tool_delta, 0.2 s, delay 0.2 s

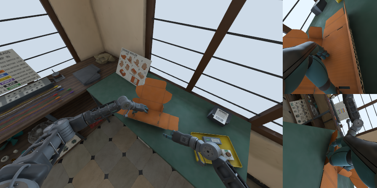R 214 669 200, -7 84 54, -95 -21 22, 0, tips 33 78 95, 29 110 121, 6 40 64, -10 38 59. L -12 710 394, -1 98 18, -99 1 -11, 96, tips 15 11 122, 21 -106 124, 4 -107 125, -12 -107 121. Base. Camera 725, 0 76 65, 100 0 0

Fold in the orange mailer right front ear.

R499495515t500500501i499500500m500500500r500500500 L504503508499501500491t503497501i500501501m500504501r500500500 B500500500
